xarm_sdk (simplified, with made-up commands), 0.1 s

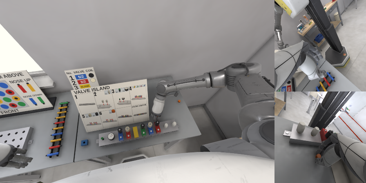R 409 -208 18, 0 0 -100, -85 53 0, 14, tips 16 33 134, 26 62 135, 7 63 135, -10 43 71. L 256 464 202, 0 0 -100, 36 93 0, 45, tips 14 -20 134, 26 -81 136, 6 -81 135, -11 -44 71. Base. Head -11 54. Camera 126 -12 752, 57 -11 -81, -19 -98 0
right.set_servo_cartesian([409.4, -208.1, 18.3, -179.9, 0.2, -121.8])
right.set_gripper_position(112)
right.move_thumb(15.6, 33.0, 134.4)
right.move_index(25.6, 62.5, 135.4)
right.move_middle(7.1, 63.2, 135.3)
right.move_ring(-10.3, 43.3, 70.8)
left.set_servo_cartesian([256.1, 464.1, 201.9, -179.9, 0.0, 158.7])
left.set_gripper_position(368)
left.move_thumb(13.6, -20.3, 133.7)
left.move_index(25.8, -81.2, 135.7)
left.move_middle(6.4, -81.5, 134.8)
left.move_ring(-10.6, -43.5, 71.2)
base.move(0.0, 0.0, 0.0)
head.move(-10.8, 54.4)

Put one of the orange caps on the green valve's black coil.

right.set_servo_cartesian([409.3, -208.1, 26.7, -179.9, 0.2, -121.8])
right.set_gripper_position(93)
right.move_thumb(15.8, 33.1, 134.1)
right.move_index(25.6, 57.5, 135.4)
right.move_middle(7.1, 63.0, 134.7)
right.move_ring(-10.3, 43.3, 70.9)
left.set_servo_cartesian([256.1, 464.0, 201.9, -180.0, 0.0, 158.7])
left.move_thumb(13.2, -19.7, 133.9)
left.move_index(26.0, -81.6, 135.6)
left.move_middle(6.4, -82.2, 134.7)
left.move_ring(-10.5, -43.5, 71.3)
head.move(-10.7, 54.3)
